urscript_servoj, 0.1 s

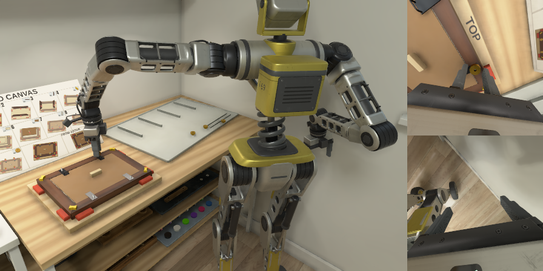R joints -52 12 5 135 0 -85 0, 113 -308 -15, -1 -20 -98, 11 -97 20, 110. L joints 61 107 -105 87 104 -48 -119, 170 626 69, 0 0 -100, 100 -4 0, 34. Torso joints 485. Base. Camera -826 439 637, 86 -20 -46, -21 -98 4
servoj([-0.9089, 0.2060, 0.0923, 2.3545, -0.0003, -1.4803, -0.0036]) # right
rq_move(0) # right
servoj([1.0617, 1.8747, -1.8408, 1.5246, 1.8162, -0.8311, -2.0795]) # left
rq_move(177) # left
set_torso([0.485])
set_base([0.000, 0.000, 0.0000])

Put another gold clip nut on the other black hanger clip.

servoj([1.0386, 1.9145, -1.7588, 1.6331, 1.7466, -0.8762, -1.8911]) # left
set_base([0.000, 0.000, 0.0005])
